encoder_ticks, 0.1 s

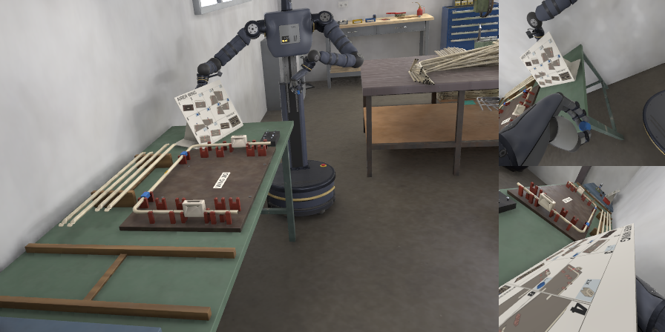R joints 12 55 -2 85 46 -61 14, 542 -540 953, 0 0 -100, 96 -27 0, 11, tips 15 32 124, 24 58 125, 7 59 125, -10 43 56, -22 42 51. L joints 37 30 -58 116 60 -71 -18, 389 3 952, 0 0 -100, -12 99 0, 12, tips 15 -32 124, 23 -59 125, 6 -58 125, -10 -42 57, -22 -41 51. Torso joints 801. Base. Camera 2998 -225 1562, -93 -4 -37, 0 99 -11
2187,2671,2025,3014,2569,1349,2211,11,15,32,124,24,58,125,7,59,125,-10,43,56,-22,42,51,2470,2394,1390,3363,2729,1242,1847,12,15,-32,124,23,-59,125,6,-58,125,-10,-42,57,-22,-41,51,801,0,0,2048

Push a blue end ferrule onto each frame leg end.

2188,2671,2024,3014,2568,1348,2212,0,17,43,121,22,51,123,6,54,123,-10,43,56,-21,41,52,2470,2394,1390,3363,2730,1243,1847,0,15,-39,122,23,-55,124,6,-55,123,-10,-43,56,-21,-41,51,801,3,0,2057
